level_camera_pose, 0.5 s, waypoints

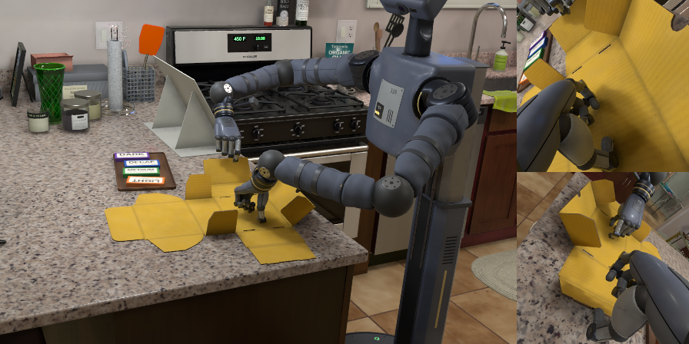R -41 671 1865, 2 99 -10, 26 -10 -96, 28, tips 17 18 106, 16 77 108, 6 43 74, -10 40 66, -21 39 59. L 31 736 1604, -2 100 0, 43 1 -90, 28, tips 16 -17 106, 16 -76 107, 6 -44 75, -10 -40 66, -22 -39 60. Base. Camera 735, 2 35 94, 100 -6 0
R490668716502599490526490404028t500500500i500500500m500500500r500500500l500500500 L508684651498600500543501410028t500500500i500500500m500500500r500500500l500500500 B500500500

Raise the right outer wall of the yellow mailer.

R487683725503599490526490404028t499499500 L509687651500600500543500410028t502501501i500502501 B500500501
